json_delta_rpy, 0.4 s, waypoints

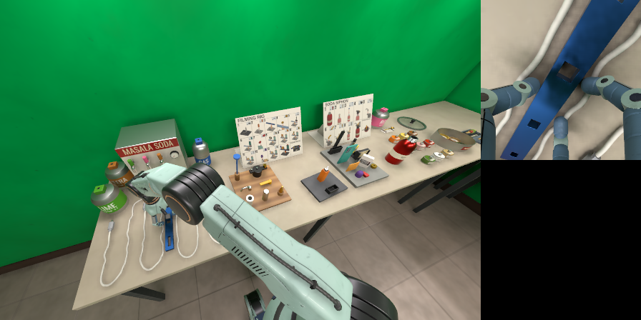R 486 407 795, 0 -1 -100, 0 100 -1, 53, tips 0 -34 147, 30 17 147, -30 17 146. Base. Head -19 46. Camera 49 184 1520, 66 -23 -72, -32 -95 0

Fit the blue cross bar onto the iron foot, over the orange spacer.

{"arm": {"position": {"x": -0.3, "y": -1.1, "z": -2.0}, "rotation": {"roll": -0.2, "pitch": 0.1, "yaw": 0.0}, "grip": 0.31, "thumb": {"thumb_x": 0.0, "thumb_y": 0.7, "thumb_z": 0.1}, "index": {"index_x": -5.4, "index_y": -2.8, "index_z": 0.0}, "middle": {"middle_x": 5.8, "middle_y": -2.8, "middle_z": -0.1}}, "base": {"forward": 0.0, "left": -0.1, "turn_left": 0.0}}
